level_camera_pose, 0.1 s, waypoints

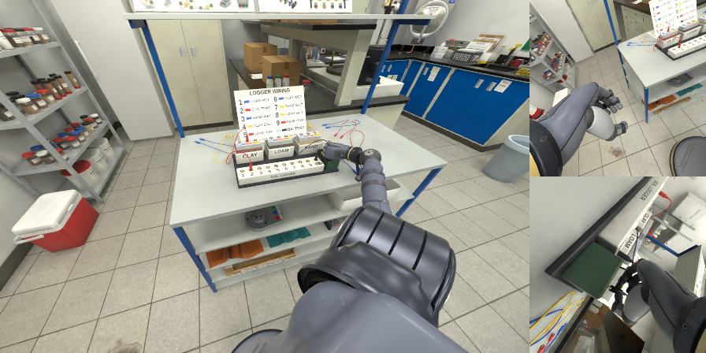R 311 476 736, 5 24 97, -99 13 2, 0, tips 14 35 106, 19 54 109, 7 45 62, -10 43 56, -22 41 51. L -463 268 85, 33 94 9, 28 0 -96, 26, tips 15 -26 124, 21 -67 125, 4 -67 125, -12 -68 122, -28 -70 109. Base. Head -46 42. Camera 570, 0 67 74, 100 0 0
R578619434505524597401513502000t500500500i500500500m500500500r500500500l500500500 L384567271533594509528500404026t500500500i500500500m500500500r500500500l500500500 B500500500 E500500

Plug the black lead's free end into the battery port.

R578622434505525597401512502000t505518489i504482486r500499500 L384567271533594509528500404025t500499500i500500501 E502500
